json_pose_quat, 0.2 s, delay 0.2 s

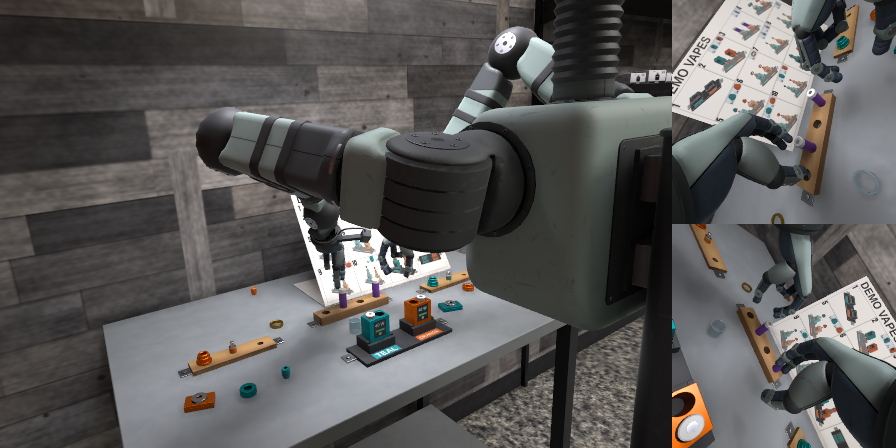R 487 -62 111, 1 0 -100, 92 39 1, 33, tips 13 17 104, 20 62 105, 5 63 106, -8 34 54. L 550 55 101, -1 0 -100, -82 57 1, 33, tips 13 -16 105, 20 -62 105, 6 -62 105, -8 -34 55. Base. Camera -240 497 451, 85 -48 -24, -50 -86 -7
{"right": {"position": [0.487, -0.062, 0.111], "rotation": [0.003, 0.554, 0.833, 0.002], "gripper": 0.033, "thumb": [0.013, 0.017, 0.104], "index": [0.020, 0.062, 0.105], "middle": [0.005, 0.063, 0.106], "ring": [-0.008, 0.034, 0.054]}, "left": {"position": [0.550, 0.055, 0.101], "rotation": [0.007, 0.463, -0.886, -0.002], "gripper": 0.033, "thumb": [0.013, -0.016, 0.105], "index": [0.020, -0.062, 0.105], "middle": [0.006, -0.062, 0.105], "ring": [-0.008, -0.034, 0.055]}, "base": [0.000, 0.000, 0.000]}

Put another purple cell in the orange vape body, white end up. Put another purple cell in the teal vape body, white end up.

{"right": {"position": [0.570, -0.066, 0.099], "rotation": [0.000, 0.385, 0.923, 0.005], "thumb": [0.013, 0.016, 0.104], "ring": [-0.008, 0.034, 0.055]}, "left": {"position": [0.567, 0.029, 0.100], "rotation": [0.004, 0.502, -0.865, 0.000], "middle": [0.006, -0.063, 0.106]}}
